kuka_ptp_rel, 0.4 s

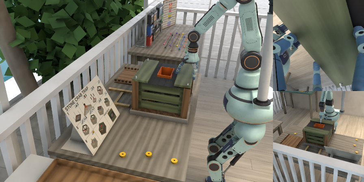R joints 1 4 133 2 37 57, 318 -5 264, -2 1 -100, 51 -86 -2, 109, tips 0 -57 149, 72 40 146, -44 19 147. Torso joints 287. Base. Camera 248 1580 951, 23 -85 -47, -96 -27 3

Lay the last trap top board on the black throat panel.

PTP_REL {A1 -0.09, A2 0.77, A3 0.27, A4 0.01, A5 -1.04, A6 0.06}
GRIP(94.1)
